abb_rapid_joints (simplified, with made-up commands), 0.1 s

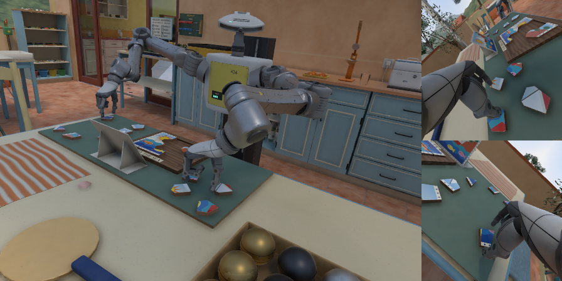R joints 89 107 -114 136 47 -33 59, 511 -408 46, 2 1 -100, 98 21 2, 40, tips 12 12 134, 16 89 136, 7 47 80, -11 43 71. L joints 74 58 -61 63 123 -76 -64, 739 324 69, 1 -6 -100, -17 98 -6, 41, tips 12 -12 134, 16 -90 136, 7 -47 80, -11 -43 71. Torso joints 528. Base. Camera 1250 690 444, -77 -52 -37, -58 81 8
T_ROB_R: MoveAbsJ [89.4,106.7,-113.7,136.2,47.0,-32.7,59.4], v10, fine, tool0;
T_ROB_R: g_MoveTo 39.6;
T_ROB_R: Set_thumb [12.3,12.3,133.9];
T_ROB_R: Set_index [16.4,88.8,135.8];
T_ROB_R: Set_middle [7.1,47.4,79.7];
T_ROB_R: Set_ring [-10.6,43.4,71.2];
T_ROB_L: MoveAbsJ [74.5,58.4,-60.7,62.8,123.2,-76.2,-63.7], v10, fine, tool0;
T_ROB_L: g_MoveTo 40.6;
T_ROB_L: Set_thumb [12.2,-11.7,134.0];
T_ROB_L: Set_index [16.2,-90.1,135.7];
T_ROB_L: Set_middle [6.8,-47.0,80.0];
T_ROB_L: Set_ring [-10.5,-43.3,71.2];
Set_torso [527.6];
Set_base [0.0,0.0,0.0];

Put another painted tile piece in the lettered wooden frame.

T_ROB_R: MoveAbsJ [89.2,106.7,-113.8,136.2,46.5,-32.5,59.7], v10, fine, tool0;
T_ROB_R: g_MoveTo 39.8;
T_ROB_R: Set_thumb [12.4,12.0,133.9];
T_ROB_R: Set_index [15.6,88.5,135.8];
T_ROB_R: Set_middle [7.1,47.5,79.5];
T_ROB_R: Set_ring [-10.6,43.4,71.3];
T_ROB_L: MoveAbsJ [75.5,55.4,-61.0,52.1,121.8,-79.2,-68.1], v500, fine, tool0;
T_ROB_L: g_MoveTo 40.7;
T_ROB_L: Set_thumb [12.5,-11.3,134.1];
T_ROB_L: Set_index [16.2,-90.2,135.7];
T_ROB_L: Set_middle [6.8,-47.0,80.1];
T_ROB_L: Set_ring [-10.6,-43.4,71.1];
Set_torso [528.7];
